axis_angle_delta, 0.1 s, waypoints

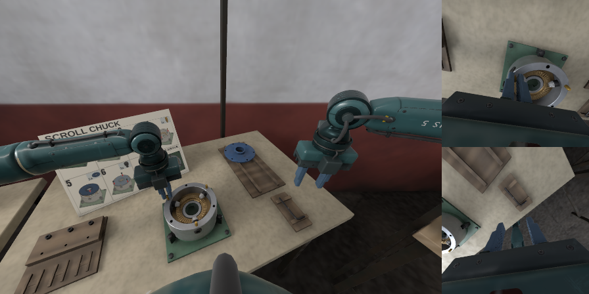R 391 -232 202, 0 0 -100, -10 -100 0, 46. L 398 178 126, 0 0 -100, 39 -92 0, 7. Base. Camera 116 2 523, 80 2 -60, 2 -100 0

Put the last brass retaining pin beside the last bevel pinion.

right position: 0.0 -0.1 -0.1; rotation: 0.39 0.46 0.80 0.6; gripper: 4.6
left position: 0.0 0.0 -1.0; rotation: 0.81 -0.58 -0.05 0.4; gripper: 0.0
base: 0.0 0.0 0.0
